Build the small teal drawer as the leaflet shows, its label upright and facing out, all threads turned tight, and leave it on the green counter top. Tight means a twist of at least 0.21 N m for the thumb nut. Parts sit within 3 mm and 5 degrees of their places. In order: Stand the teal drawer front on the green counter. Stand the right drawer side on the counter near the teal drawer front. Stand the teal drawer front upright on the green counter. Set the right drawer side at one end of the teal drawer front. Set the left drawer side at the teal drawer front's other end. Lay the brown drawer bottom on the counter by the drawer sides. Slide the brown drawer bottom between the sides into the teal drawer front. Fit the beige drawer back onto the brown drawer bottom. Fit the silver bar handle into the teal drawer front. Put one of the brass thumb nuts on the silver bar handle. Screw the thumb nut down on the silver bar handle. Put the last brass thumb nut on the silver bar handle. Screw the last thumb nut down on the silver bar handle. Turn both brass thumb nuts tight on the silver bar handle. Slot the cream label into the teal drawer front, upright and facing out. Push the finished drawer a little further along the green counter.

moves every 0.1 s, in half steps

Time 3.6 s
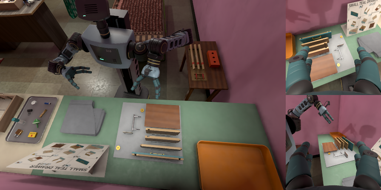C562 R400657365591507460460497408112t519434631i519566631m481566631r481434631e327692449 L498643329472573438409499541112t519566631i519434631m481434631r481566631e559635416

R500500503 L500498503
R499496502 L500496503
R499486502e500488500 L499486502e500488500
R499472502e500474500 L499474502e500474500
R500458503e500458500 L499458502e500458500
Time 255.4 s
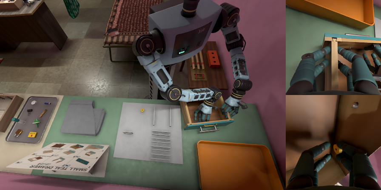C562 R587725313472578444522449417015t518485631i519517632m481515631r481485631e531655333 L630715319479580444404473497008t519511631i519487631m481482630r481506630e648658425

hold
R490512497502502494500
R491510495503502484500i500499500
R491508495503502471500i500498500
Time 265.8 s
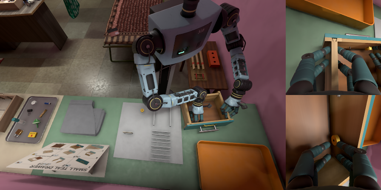C562 R579722312505584447507446416014t518485631i519515632m481515631r481485631e506658323 L630715319479580444404473497008t519511631i519487631m481482630r481506630e648659425

R477484499e485492487
R499462502i500498499e502486486
R527460502i500500499
R550474503499500502500i500502500
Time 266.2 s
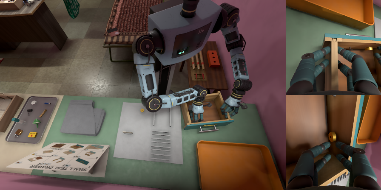C562 R579718312505585447507447416012t518485631i519513631m481515631r481485631e505656321 L630715319479580444404473497008t519511631i519487631m481482630r481506630e648659425

R547494503498500509500
R534504503499500517500
R522512502498500527500
R519516503499500533500
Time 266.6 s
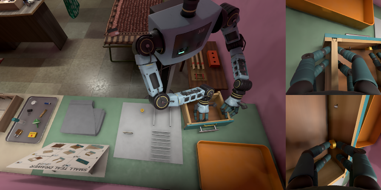C562 R586718313495584446512447416013t518485631i519515631m481515631r481485631e514656323 L630715319479580444404473497008t519511631i519487631m481482630r481506630e648658425

R517518501497500534500
R514514502497500529500
hold
Ri500501500
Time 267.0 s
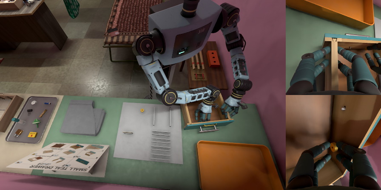C562 R588720313483582445520448417013t518485631i519515631m481515631r481485631e525655328 L630715319479580444404473497008t519511631i519487631m481482630r481506630e648658425

R499500502500500503500
hold
hold
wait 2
R494512500
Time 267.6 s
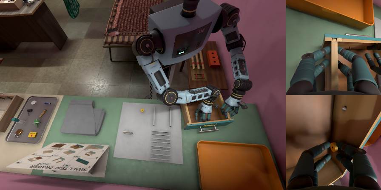C562 R588720313482581445521448417014t518485631i519515631m481515631r481485631e525655328 L630715319479580444404473497008t519511631i519487631m481482630r481506630e648658425

R492526501
R487536503
R487536503
R490526502
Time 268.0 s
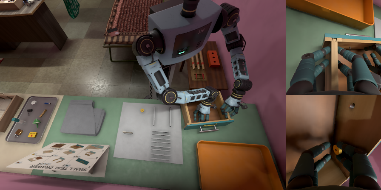C562 R587725313482581444521448417014t518485631i519516631m481515631r481485631e525657330 L630715319479580444404473497008t519511631i519487631m481482630r481506630e648658425

R492516501i500499500
hold
Rm500497500
Ri500496500
hold
Ri500495499m500496499
hold
Ri500494499m500495499
hold
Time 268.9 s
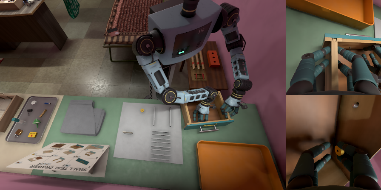C562 R586726313483581444521447418016t518485631i519517631m481517631r481485631e525657330 L630715319479580444404473497008t519511631i519487631m481482630r481506630e648659425

R496508499502500494500i500494499m500495499
R496508499503500484500i500494499
R494508500505500475500i500494499m500495499e460504479
R494508500504500470500i500494499m500495499e452504476
